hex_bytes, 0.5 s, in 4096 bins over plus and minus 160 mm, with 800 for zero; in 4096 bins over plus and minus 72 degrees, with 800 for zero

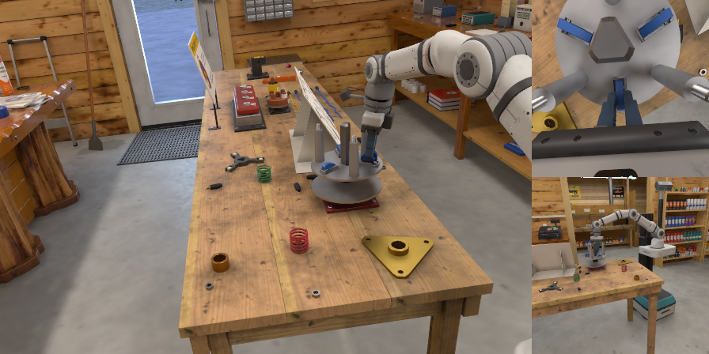R 240 480 1061, -11 99 5, 41 0 91, 11. Base. Camera 638, -4 45 89, 100 9 0

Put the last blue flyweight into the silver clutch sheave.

7F67FF847800800800FF5800800800
